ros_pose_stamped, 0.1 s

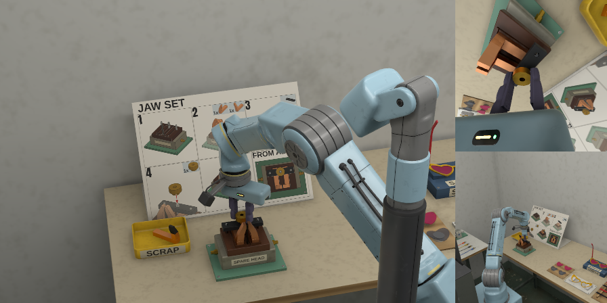R 579 278 926, -1 1 -100, 66 75 0, 27. Base. Camera -777 531 1877, 85 -15 -50, -20 -98 -4
pose: {position: {x: 0.5794, y: 0.2776, z: 0.9260}, orientation: {x: -0.355, y: -0.935, z: -0.003, w: 0.005}}
gripper: {position: 0.0268}
base: {forward: 0.0000, left: 0.0000, turn_left: 0.000}

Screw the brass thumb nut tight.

pose: {position: {x: 0.5847, y: 0.2728, z: 0.9250}, orientation: {x: -0.578, y: -0.816, z: 0.001, w: 0.005}}
gripper: {position: 0.0000}
